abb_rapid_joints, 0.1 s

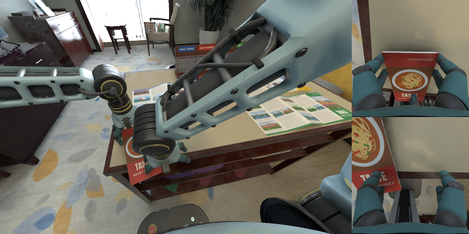R joints 160 3 -122 130 139 -47 173, 288 -17 821, 17 -7 -98, 4 -100 8, 112, tips 19 -66 131, 19 66 131, -19 66 131, -19 -66 131. L joints 124 33 -115 112 -66 73 -8, 413 85 823, 2 -3 -100, 21 -98 4, 95, tips 19 55 131, 19 -55 131, -19 -56 130, -19 55 131. Torso joints 494. Base. Camera 130 -15 1194, 67 -13 -73, -19 -98 0
T_ROB_R: MoveAbsJ [160.0,2.7,-122.0,129.6,139.0,-47.0,172.8], vmax, fine, tool0;
T_ROB_R: g_MoveTo 111.7;
T_ROB_R: Set_thumb [18.6,-66.3,130.9];
T_ROB_R: Set_index [18.6,65.8,131.2];
T_ROB_R: Set_middle [-18.6,65.8,131.2];
T_ROB_R: Set_ring [-18.6,-66.5,130.8];
T_ROB_L: MoveAbsJ [123.8,32.6,-115.2,111.8,-65.7,73.2,-8.2], vmax, fine, tool0;
T_ROB_L: g_MoveTo 94.7;
T_ROB_L: Set_thumb [18.6,55.4,130.8];
T_ROB_L: Set_index [18.6,-55.4,130.7];
T_ROB_L: Set_middle [-18.6,-55.9,130.5];
T_ROB_L: Set_ring [-18.6,55.5,130.9];
Set_torso [494.4];
Set_base [0.0,0.0,0.0];

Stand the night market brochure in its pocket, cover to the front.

T_ROB_R: MoveAbsJ [159.9,2.4,-122.0,129.4,139.0,-47.2,172.8], vmax, fine, tool0;
T_ROB_R: Set_thumb [18.6,-65.9,131.1];
T_ROB_R: Set_index [18.6,65.7,131.2];
T_ROB_R: Set_middle [-18.6,65.7,131.2];
T_ROB_R: Set_ring [-18.6,-65.0,131.0];
T_ROB_L: MoveAbsJ [123.7,32.6,-115.2,111.5,-65.7,73.3,-8.4], vmax, fine, tool0;
T_ROB_L: g_MoveTo 78.6;
T_ROB_L: Set_thumb [18.6,42.4,132.9];
T_ROB_L: Set_index [18.6,-35.5,132.7];
T_ROB_L: Set_middle [-18.6,-32.9,132.5];
T_ROB_L: Set_ring [-18.6,35.5,132.9];
Set_base [-0.1,0.2,0.0];
